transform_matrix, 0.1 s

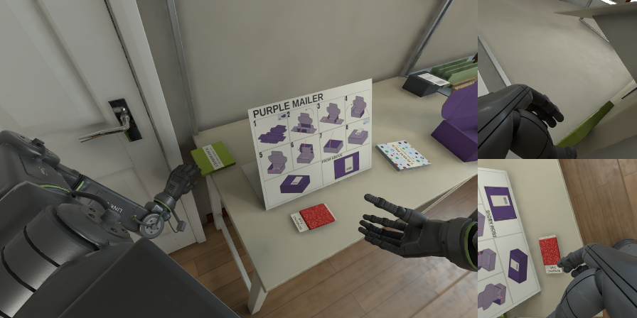R 419 -43 1030, 14 96 -26, 25 -29 -92, 81, tips 13 -10 103, 18 88 105, 4 89 105, -11 90 102, -23 86 87. L 385 402 844, 84 9 -54, -53 -7 -84, 33, tips 13 -17 104, 17 -62 105, 3 -63 105, -10 -65 102, -23 -67 92. Base. Head 35 47. Camera 118 47 1384, 56 39 -73, 57 -82 0
right matrix: 0.957 0.251 0.143 0.419 -0.068 -0.286 0.956 -0.043 0.281 -0.925 -0.256 1.030; gripper: 0.081; thumb: 0.013 -0.010 0.103; index: 0.018 0.088 0.105; middle: 0.004 0.089 0.105; ring: -0.011 0.090 0.102; little: -0.023 0.086 0.087
left matrix: 0.115 -0.531 0.839 0.385 -0.993 -0.069 0.092 0.402 0.009 -0.844 -0.536 0.844; gripper: 0.033; thumb: 0.013 -0.017 0.104; index: 0.017 -0.062 0.105; middle: 0.003 -0.063 0.105; ring: -0.010 -0.065 0.102; little: -0.023 -0.067 0.092
base: 0.000 0.000 0.000
head: 0.606 0.821

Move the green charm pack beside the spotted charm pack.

right matrix: 0.957 0.251 0.143 0.418 -0.068 -0.285 0.956 -0.044 0.281 -0.925 -0.255 1.030; thumb: 0.013 -0.010 0.104; index: 0.018 0.089 0.105; ring: -0.011 0.089 0.103; little: -0.023 0.087 0.086
left matrix: 0.104 -0.497 0.861 0.380 -0.995 -0.049 0.092 0.404 -0.004 -0.866 -0.500 0.831; gripper: 0.039; thumb: 0.012 -0.014 0.104; index: 0.017 -0.065 0.105; middle: 0.003 -0.065 0.105
